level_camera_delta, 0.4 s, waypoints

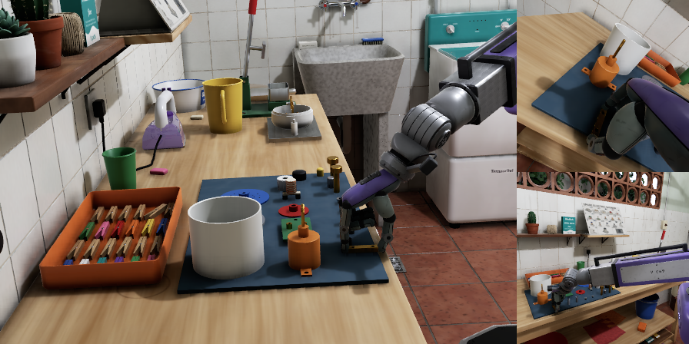R 155 493 1037, -3 98 -17, -100 -2 1, 25, tips 15 16 122, 15 78 123, 7 33 78, -8 29 71, -16 31 61. Base. Camera 513, -2 32 95, 100 6 0

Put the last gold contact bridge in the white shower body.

R500486500500500499484t500510499i501487499m500499493r500499494l500501496 B500500500
